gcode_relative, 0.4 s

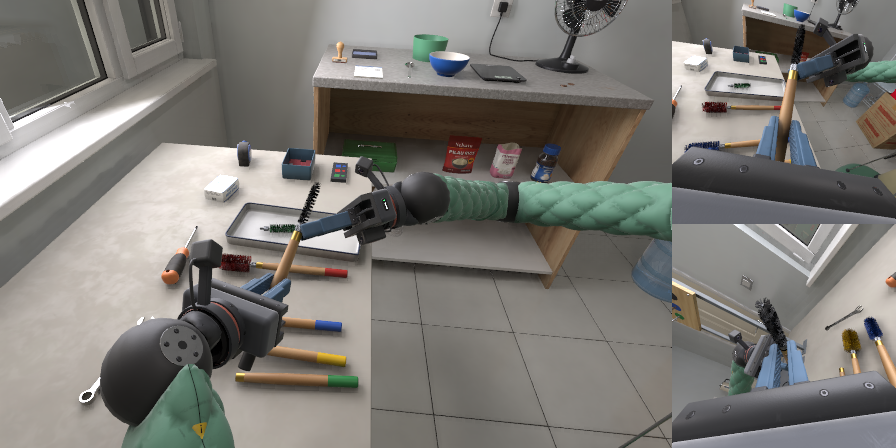R 795 -117 240, 80 60 -4, 39 -57 -73, 11. L 821 -36 199, -17 -92 -37, -98 18 0, 17. Camera 680 308 577, 14 -79 -59, -98 -20 4

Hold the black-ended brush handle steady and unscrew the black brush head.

T1 G91 G1 X3.5 Y-2.4 Z-3.6 A-6.0 B-18.8 C14.3 S0.0
T2 G91 G1 X0.0 Y0.0 Z0.0 A0.0 B0.0 C0.0 S0.2
